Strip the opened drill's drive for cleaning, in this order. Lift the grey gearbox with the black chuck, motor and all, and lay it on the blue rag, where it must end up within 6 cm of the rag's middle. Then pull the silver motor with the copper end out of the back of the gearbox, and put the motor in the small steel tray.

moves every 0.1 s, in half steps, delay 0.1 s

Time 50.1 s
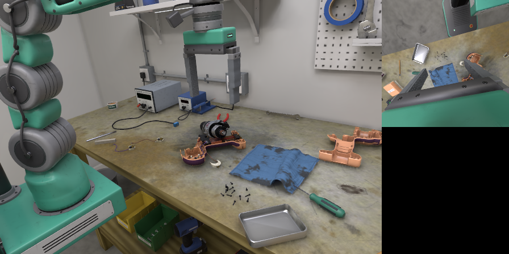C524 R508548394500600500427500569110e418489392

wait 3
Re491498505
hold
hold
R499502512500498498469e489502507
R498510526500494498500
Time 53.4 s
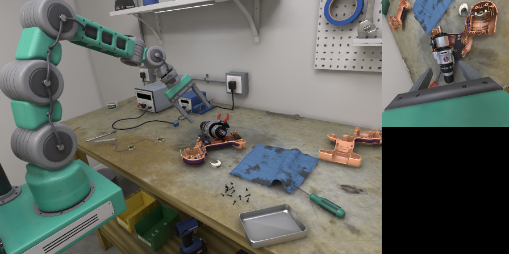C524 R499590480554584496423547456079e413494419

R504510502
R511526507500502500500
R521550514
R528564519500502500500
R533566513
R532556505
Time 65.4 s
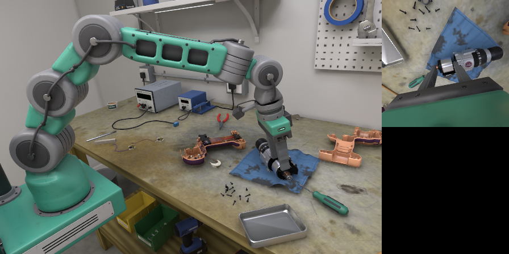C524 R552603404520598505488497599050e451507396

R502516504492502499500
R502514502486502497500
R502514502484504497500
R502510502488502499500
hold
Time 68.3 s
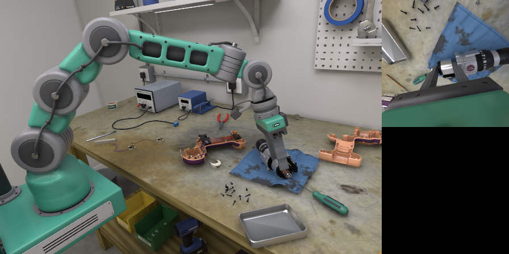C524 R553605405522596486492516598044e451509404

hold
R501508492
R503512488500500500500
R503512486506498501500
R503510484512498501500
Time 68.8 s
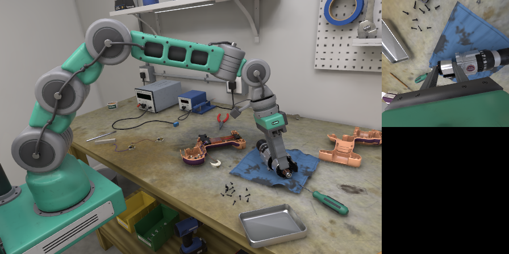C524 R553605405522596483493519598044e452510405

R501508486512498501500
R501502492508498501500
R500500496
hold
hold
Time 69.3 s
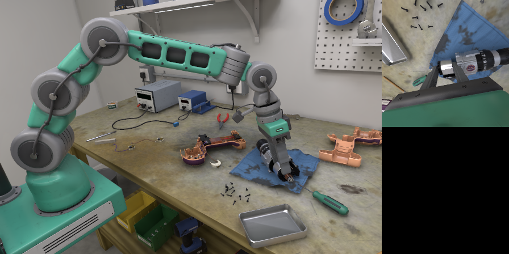C524 R553607402522597491491511599044e452509401

R500500498498500500500
R500498498496502500500
R498498498492502499500
R500498496488502499500
R500498496486502499500
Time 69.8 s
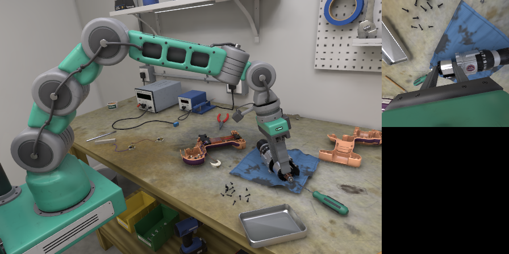C524 R553606402522597489492513599043e452509401

R500500496484504499500
R500502496484504497500
R500504496482504496500
R500506496482504498500
R501508494480504498500
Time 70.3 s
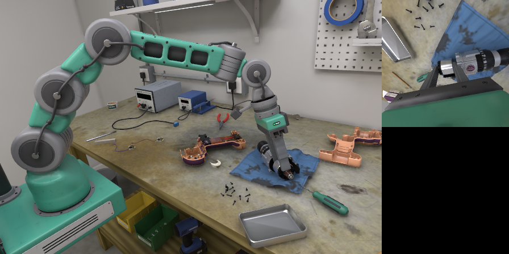C524 R553605403523595480493522597044e452510405

R501508494480506498500
R500506500482504498500
R500498502490502497500
R500500498496500498500
R502504496510498501500
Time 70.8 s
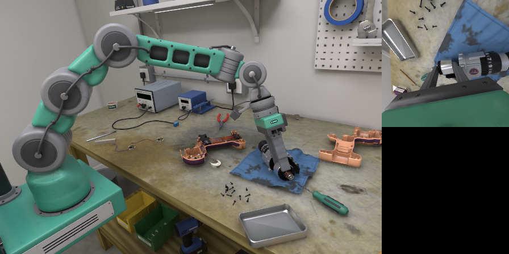C524 R553605401523592469497532595044e453512409

R503504494524494502500
R503506490532492503500
R503502492532492503500
R500500496522496502500
R500496500
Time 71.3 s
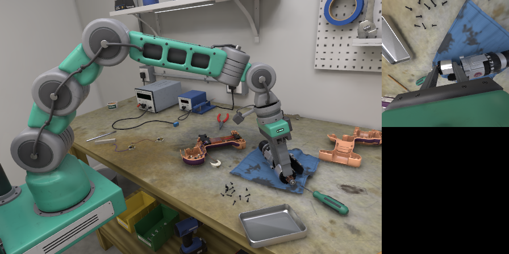C524 R554607400522597489491513599044e452509401

hold
hold
R500496500
hold
hold
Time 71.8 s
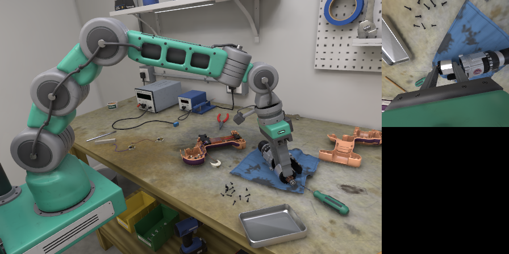C524 R554607400522597492491510599044e452509400

R500494498
hold
hold
hold
hold
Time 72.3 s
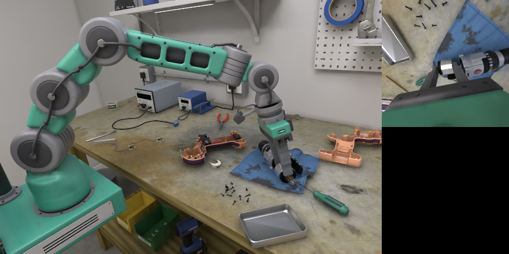C524 R554606400522597492491510599044e452509399

hold
hold
hold
R499496492502500500490
R500492482
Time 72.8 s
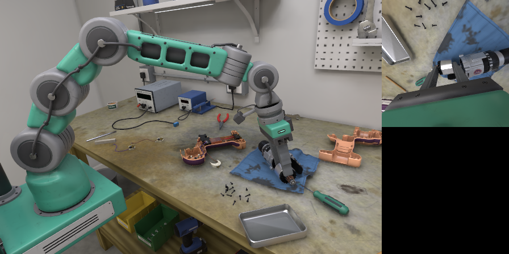C524 R554606400522597492491510599044e452509399

R502476474502510500500
R503462470502522498500
R497458468502538496500
R488464461500548496500
R478476452500554496500
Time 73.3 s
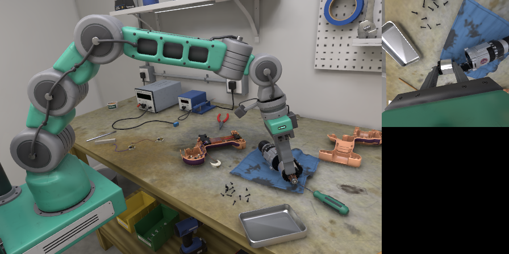C524 R553600393522597490509508599043e450507397

R471484447501556494500
R467494443501556494500
R469496447500556496500
R470498449500556496500
R469498449500556496500
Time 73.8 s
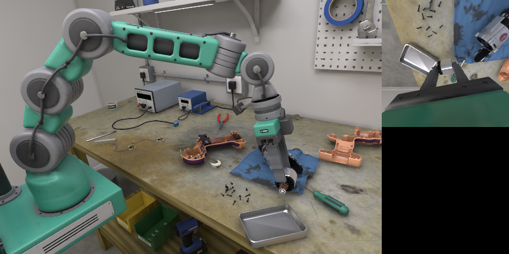C524 R547598380518597481554506584043e446504396

R467496449500556496500
R467498447500556496500
R467500445500556496500
R465504445500556496500
R467512449500554496500
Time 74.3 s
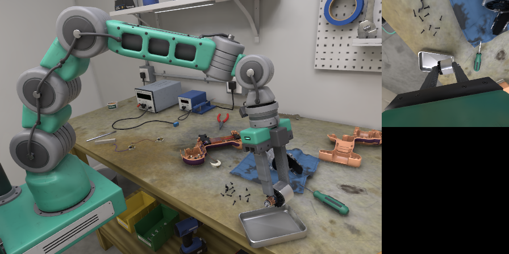C524 R538598367511596475586503550043e444503394

R474520459500550496500
R482522474500540496500
R491520487498526498500
R496512498498512498500
hold
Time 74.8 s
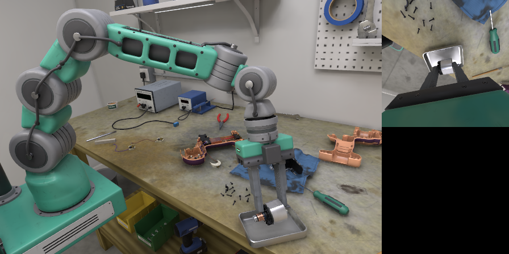C524 R534603360505596472598500519043e446504392

R500496500
R500496500500500500500
hold
R500502500
R500510500
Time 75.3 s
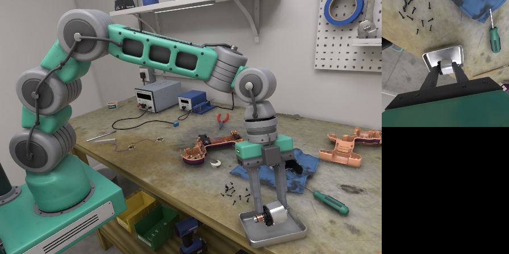C524 R534603360505596472598500518043e446504392

R498518500
R498522500
R498520500
R500516500
R500512500500500500514
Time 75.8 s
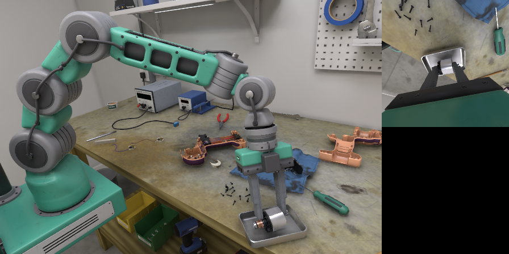C524 R533608360506596472598500518043e447505392

R500508500
hold
hold
hold
hold
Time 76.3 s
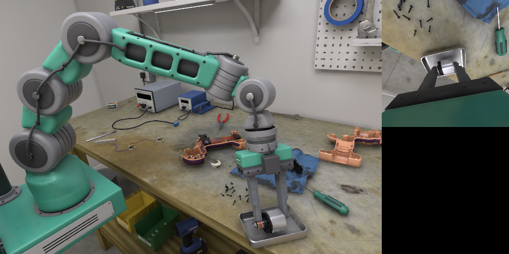C524 R534609360505596472598500518054e447506392

hold
hold
hold
hold
hold
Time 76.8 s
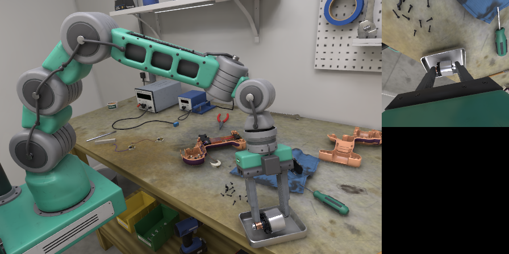C524 R534609360506596472598500518057e447506391

hold
R500502500
hold
hold
hold
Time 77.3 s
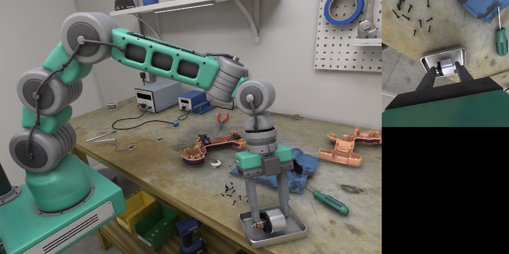C524 R534609360506596472598500518057e447506391

R500486504
R497470508
R491446509
R481428508
R471410505
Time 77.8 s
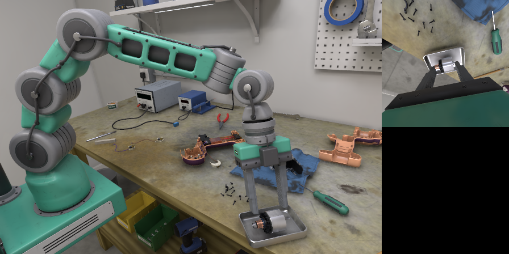C524 R533604361506596472598500518057e445504392

R466406503
R472422499
R480448498
R492476499
R496492500
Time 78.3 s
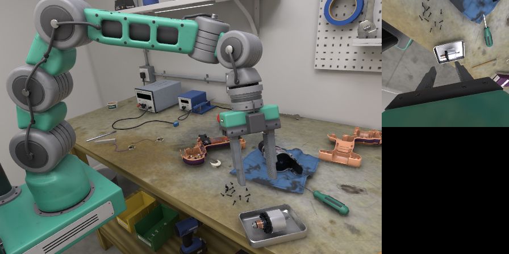C524 R527585362506596472598499518057e436497393

R500500500500500502500
R500500500
hold
hold
hold
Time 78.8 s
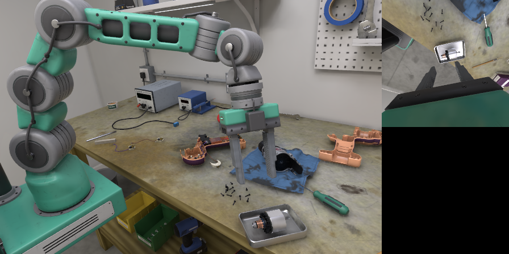C524 R526584362505596472598500518057e436497393

hold
hold
hold
hold
hold
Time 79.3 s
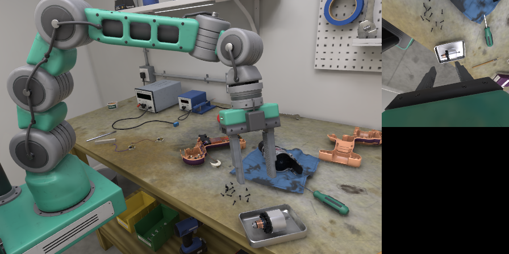C524 R526584362505596472598500518057e436497393

done
